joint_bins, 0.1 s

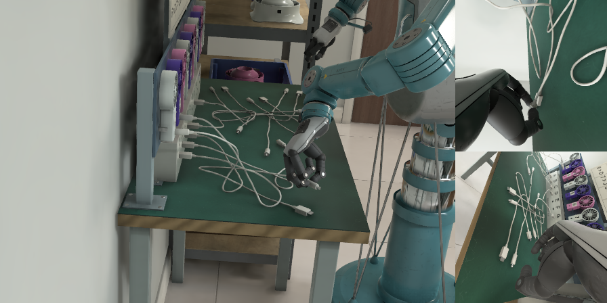R joints 87 99 -123 139 27 -23 3, 328 -325 100, 34 -20 -92, 51 86 0, 15, tips 18 26 106, 17 68 108, 7 43 74. L joints 57 62 -90 116 27 -106 97, 346 428 38, -39 38 -84, -70 -71 0, 0, tips 18 -36 106, 18 -57 108, 7 -43 66. Torso joints 293. Base. Camera 453 1626 605, 5 -92 -39, -99 -8 6

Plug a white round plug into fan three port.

128 128 128 128 128 128 128 40 128 128 128 128 128 128 128 128 128 130 134 127 135 121 137 119 0 128 128 128 128 128 128 128 128 127 128 128 128 128
